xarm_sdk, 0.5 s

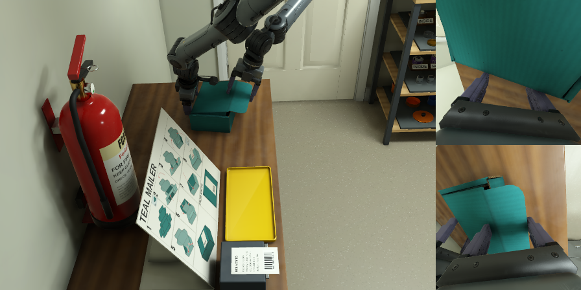R 324 -46 86, 33 8 -94, -95 4 -32, 76. L 502 -17 56, 9 -34 -93, 5 94 -34, 80. Base. Camera 99 1301 1025, 18 -74 -65, -98 -18 -7
right.set_servo_cartesian([323.8, -45.7, 85.6, -161.0, 5.1, -90.9])
right.set_gripper_position(686)
left.set_servo_cartesian([501.8, -17.0, 55.5, -160.0, 6.0, 179.1])
left.set_gripper_position(720)
base.move(0.0, 0.0, 0.0)

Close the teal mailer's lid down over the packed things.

right.set_servo_cartesian([343.7, -46.9, 96.1, -141.9, 4.7, -89.7])
left.set_servo_cartesian([500.2, -16.9, 55.6, -160.2, 5.8, 179.8])
base.move(0.0, 0.1, 0.0)
